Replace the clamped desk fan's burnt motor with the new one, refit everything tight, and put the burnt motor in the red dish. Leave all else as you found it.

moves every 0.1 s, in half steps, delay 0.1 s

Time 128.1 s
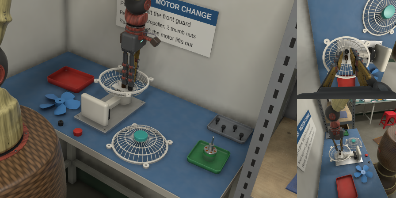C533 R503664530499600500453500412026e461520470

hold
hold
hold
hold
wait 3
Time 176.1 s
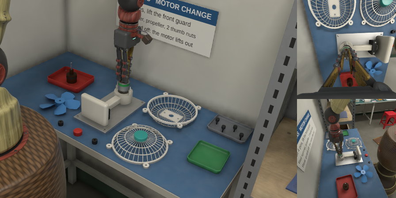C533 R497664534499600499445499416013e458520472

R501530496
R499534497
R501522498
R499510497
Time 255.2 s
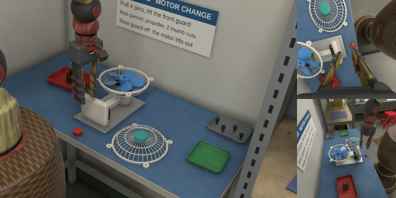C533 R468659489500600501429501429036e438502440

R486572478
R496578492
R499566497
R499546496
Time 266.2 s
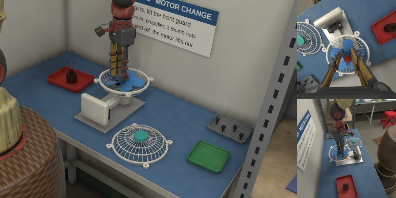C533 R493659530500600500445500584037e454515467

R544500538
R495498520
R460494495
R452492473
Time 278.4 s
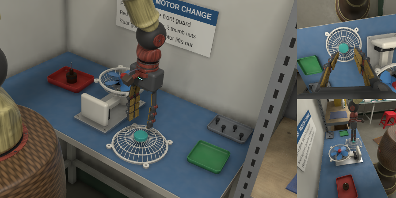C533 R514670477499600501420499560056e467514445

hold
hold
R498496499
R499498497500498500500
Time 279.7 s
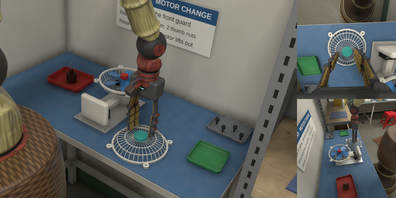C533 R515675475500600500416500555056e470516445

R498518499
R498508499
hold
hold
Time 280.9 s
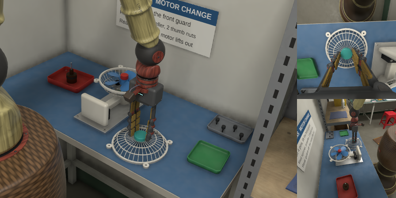C533 R515679475500600500416500554042e472519447

R499498497500500500490
R498498499500500500490
R498494499
R498476499
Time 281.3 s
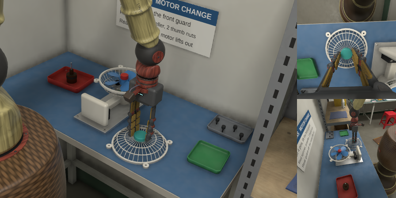C533 R515680475500600500416500554041e472519447

R501454498
R501426498
R499406497
R499396502
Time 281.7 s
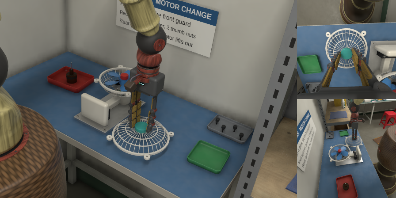C533 R515668475500600500416500554041e467514444

R497402509500500500500
R492424535
R486448565
R483464587
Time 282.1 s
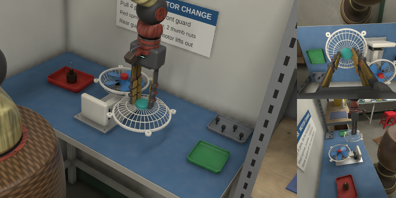C533 R513650480500600500416500555041e456505438

R480470597
R476476595
R476480595
R476486595
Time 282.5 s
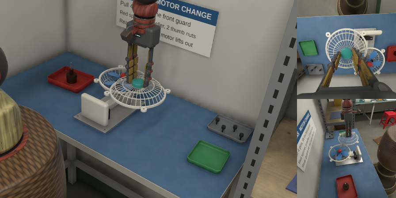C533 R509644501500600499416501555041e453505445

R477492598
R477498598
R479500599
R479502592
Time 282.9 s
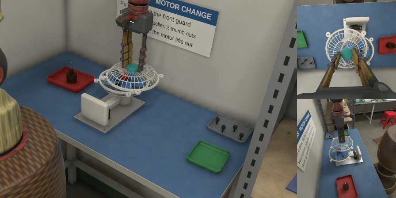C533 R504643522500600499416501554041e454508456

R481506580
R488518553
R494528525
R499520504
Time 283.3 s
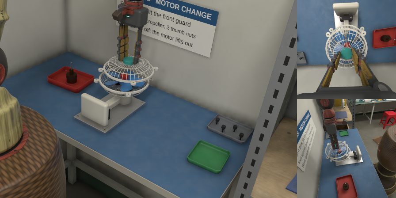C533 R500647538500600499416500554041e455514467

R501504498
hold
hold
hold
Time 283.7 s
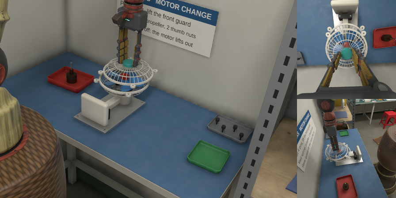C533 R500649538500600500416500554041e456515468

hold
hold
hold
R491504484
R482514473
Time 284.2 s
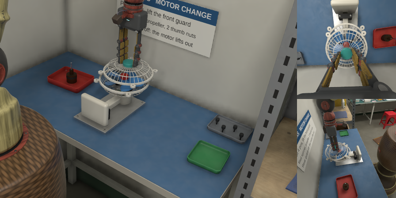C533 R500649538500600500416500554041e456515468

R484520473
R489518482
R495512490
hold
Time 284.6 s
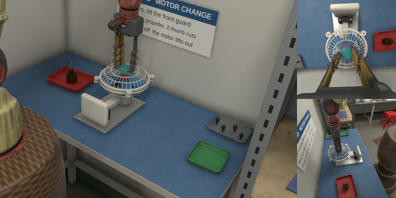C533 R497653534500600500416500554041e455515467

hold
R499498497500502500515
hold
R501498498500500500500
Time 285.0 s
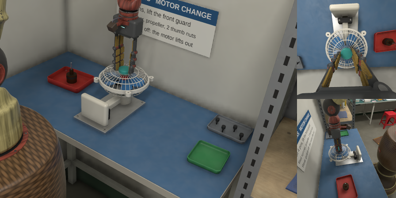C533 R497654534500600500417500555041e455515467

hold
hold
hold
R499496496
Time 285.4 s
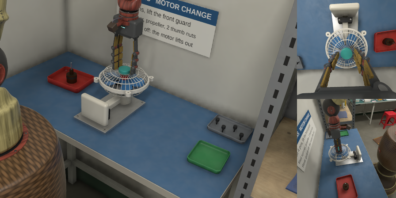C533 R497654534500600500416500555056e455515467

hold
hold
hold
R503476497
R510458495500500500466
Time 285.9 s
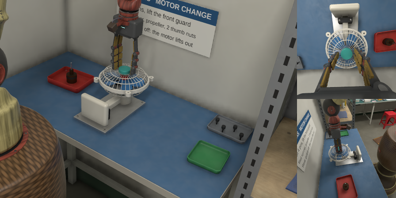C533 R497654534500600500416500555056e455515467

R534460486
R563478477
R588492471
R603500472
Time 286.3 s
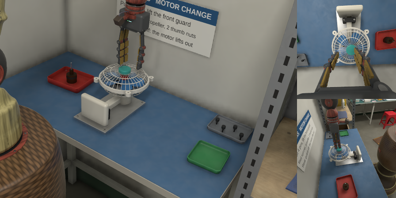C533 R504647531500600500416500555056e457513464

R604512468500500500500
R600522468
R596532467
R595538469501500498500
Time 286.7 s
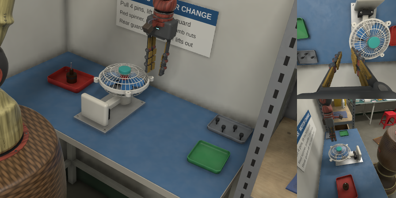C533 R526650526498600500416499555029e469519464

R595540469
R595540469
R594540471
R594542471
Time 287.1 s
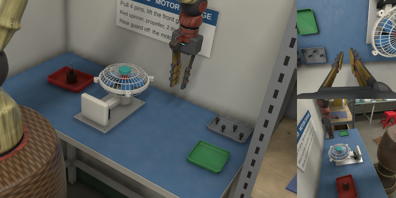C533 R547659519498600500416498555022e483528465

R594542471503500499500
R594540471
R591540470
R583538473
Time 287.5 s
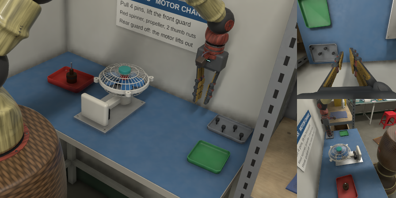C533 R568668513498600501416497555022e497541464

R559536482
R533530490
R511516498
R500502500
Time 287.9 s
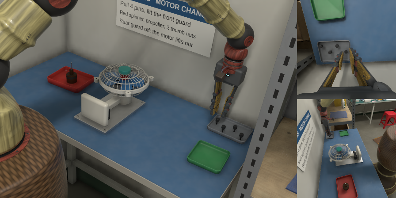C533 R582677509498600501416497555022e506552463

hold
hold
hold
hold
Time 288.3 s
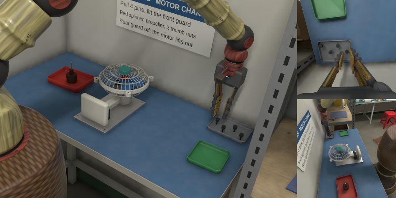C533 R583678509499600501416498555022e506553463

R496498501
hold
R496496501
hold
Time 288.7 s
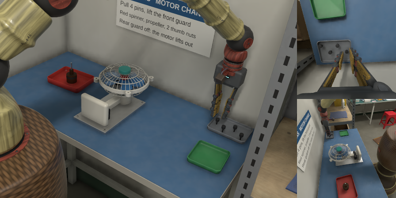C533 R583678509499600501416498555022e506553463

hold
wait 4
R496508499
R496520499
R496524499
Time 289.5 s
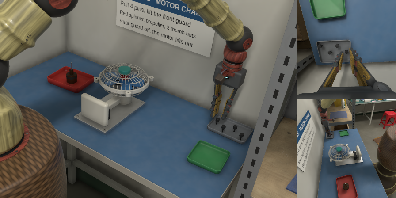C533 R582679509499600501416498555022e506553463

R498516499
R498506499
hold
hold
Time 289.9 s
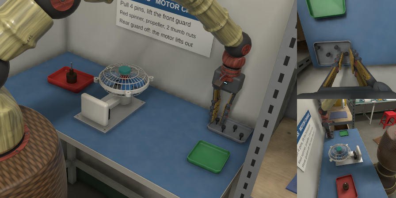C533 R582683509499600501416498555022e507556464

R496496499500500500478
hold
hold
R498496499
hold
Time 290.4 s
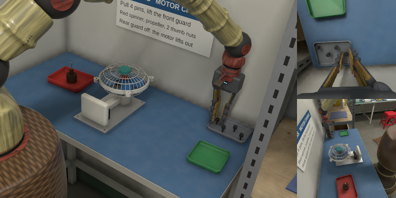C533 R582683509498600501416498555015e507556464

hold
hold
hold
hold
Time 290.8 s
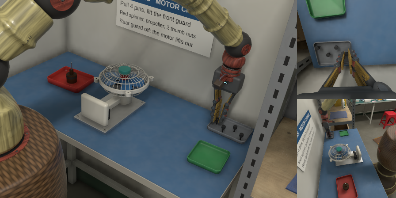C533 R582683509498600501416498555011e507556464

hold
R496484501
R490466503500502500500
R475452511500512500500
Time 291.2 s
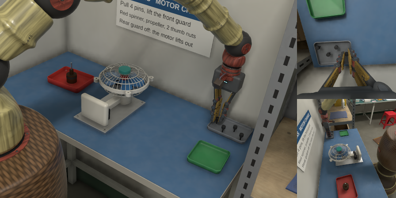C533 R582682509498600501417498555011e507555464

R453452520500524500500
R437458529500534500500
R431462534497536501500
R430466533499536502500
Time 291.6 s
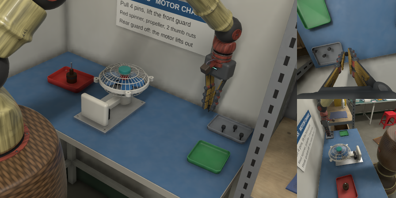C533 R572672514499600502429498570011e500546464

R432468532500536500500
R433468530500536500500
R433466530499536502500
R433466530499538502500
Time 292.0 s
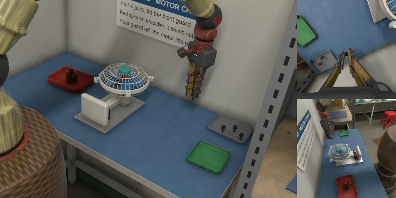C533 R557666521500600502450499587011e490537467

R432468532499538502500
R433468530501536503500
R435468531502536501500
R435468531500536500500
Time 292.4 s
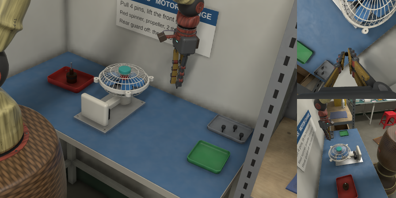C533 R543660528500600502476498597011e481530469

R433468530499536502500
R433468530499536502500
R437466529500536500500
R445480524500530500500
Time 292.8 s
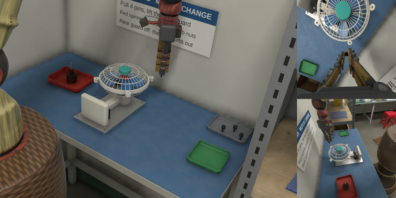C533 R528653536500600502504498600011e472524470

R463500517502522501500
R479512506501512503500
R493506502
hold
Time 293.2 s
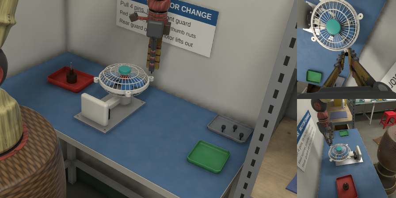C533 R521654539500600502517498598011e468522471

hold
hold
hold
R501496496
R502496494
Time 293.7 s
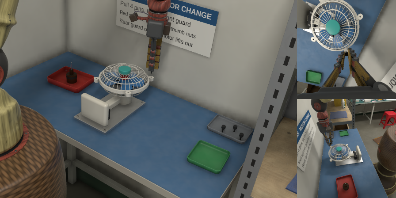C533 R521654539500600502517498598011e467522471

R502496494
hold
hold
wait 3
R499508496503500499500
